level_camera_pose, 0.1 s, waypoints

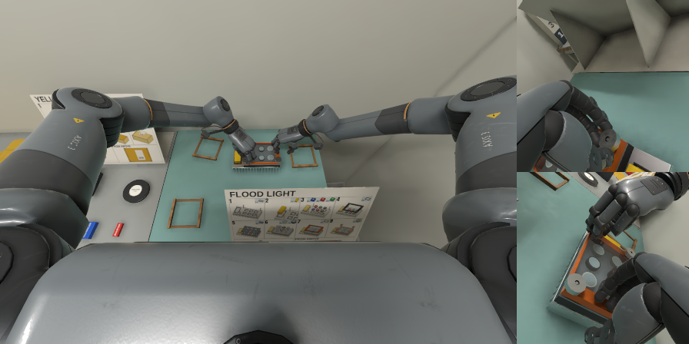R 109 614 434, -2 100 2, -99 -2 16, 32, tips 17 23 123, 26 71 125, 6 71 125, -13 40 67. L -56 613 395, 4 100 -2, -82 5 58, 12, tips 13 -33 122, 25 -66 125, 6 -57 123, -14 -43 56. Base. Head 0 62. Camera 696, 0 88 47, 100 0 0
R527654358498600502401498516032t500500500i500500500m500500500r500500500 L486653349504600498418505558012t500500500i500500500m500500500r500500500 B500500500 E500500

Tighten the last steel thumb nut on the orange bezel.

R528656358500600502401500516034i500505501m500500501 L486653349504600498423505564000t506474490i499520493m500508496
